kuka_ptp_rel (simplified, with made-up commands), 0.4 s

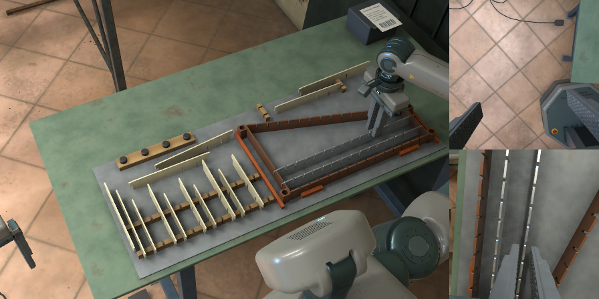R joints 116 93 -114 108 -91 93 -62, 417 -611 51, 0 0 -100, 98 -21 0, 16. L joints 129 60 -109 112 -68 97 -131, 505 363 238, 0 0 -100, 0 -100 0, 128. Torso joints 630. Base. Camera -139 324 1257, 49 -38 -79, -61 -79 0

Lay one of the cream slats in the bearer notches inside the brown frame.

R: PTP_REL {A1 1.64, A2 -11.39, A3 -3.87, A4 -13.00, A5 3.64, A6 -2.60, A7 -2.84}
L: PTP_REL {A1 -0.15, A2 0.00, A3 -0.06, A4 0.03, A5 -0.12, A6 -0.14, A7 -0.01}
SET_torso({t1 1.4})
